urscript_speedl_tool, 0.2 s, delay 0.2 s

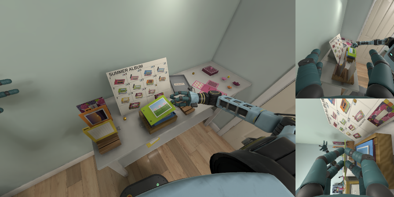R 143 457 393, -100 8 2, 9 99 11, 0, tips 19 -7 131, 19 6 131, -19 7 131, -19 -7 131. L -428 227 213, 83 15 53, 55 -26 -79, 112, tips 19 66 131, 19 -66 131, -19 -66 131, -19 66 131. Base. Head -20 49. Camera 590, 0 75 66, 100 0 0

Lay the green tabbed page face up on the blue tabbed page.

speedl(in_tool([0.000, 0.000, 0.000, 0.00, 0.00, 0.00]), a=5) # right
rq_move(255) # right
set_thumb([0.000, 0.000, 0.000]) # right
set_index([0.000, 0.000, 0.000]) # right
set_middle([0.000, 0.000, 0.000]) # right
set_ring([0.000, 0.000, 0.000]) # right
speedl(in_tool([0.000, 0.000, 0.000, 0.00, 0.00, 0.00]), a=5) # left
rq_move(0) # left
set_thumb([0.000, 0.000, 0.000]) # left
set_index([0.000, 0.000, 0.000]) # left
set_middle([0.000, 0.000, 0.000]) # left
set_ring([0.000, 0.000, 0.000]) # left
set_base([0.000, 0.000, 0.00])
set_head([0.00, 0.00])
